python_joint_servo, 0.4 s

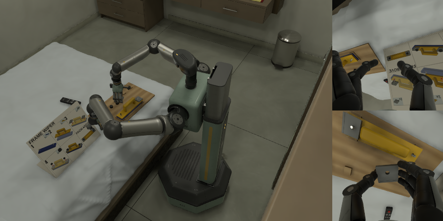R joints 112 8 -127 73 -62 31 51, 629 -79 123, 0 1 -100, -25 97 1, 45, tips 0 -32 145, 23 31 147, 0 31 146, -23 31 146. L joints 125 50 -123 102 -64 16 16, 588 275 197, 22 -17 -96, 60 80 -1, 44, tips 0 32 145, 23 -102 129, 0 -30 146, -23 -102 129. Torso joints 451. Base. Camera -367 1257 1648, 30 -63 -72, -92 -39 -3
right.servo_j([1.957, 0.133, -2.217, 1.266, -1.091, 0.536, 0.888])
right.gripper.move(0.045)
right.move_thumb(0.000, -0.032, 0.145)
right.move_index(0.023, 0.031, 0.147)
right.move_middle(0.000, 0.031, 0.146)
right.move_ring(-0.023, 0.031, 0.146)
left.servo_j([2.177, 0.875, -2.144, 1.785, -1.119, 0.284, 0.276])
left.gripper.move(0.044)
left.move_thumb(0.000, 0.032, 0.145)
left.move_index(0.023, -0.102, 0.129)
left.move_middle(0.000, -0.030, 0.146)
left.move_ring(-0.023, -0.102, 0.129)
torso.move(0.451)
base.move(0.000, 0.000, 0.000)

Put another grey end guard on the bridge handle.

right.servo_j([1.990, 0.041, -2.236, 1.308, -1.030, 0.571, 0.415])
right.gripper.move(0.030)
right.move_thumb(0.000, -0.020, 0.142)
right.move_index(0.023, 0.024, 0.145)
right.move_middle(0.000, 0.023, 0.145)
right.move_ring(-0.023, 0.023, 0.145)
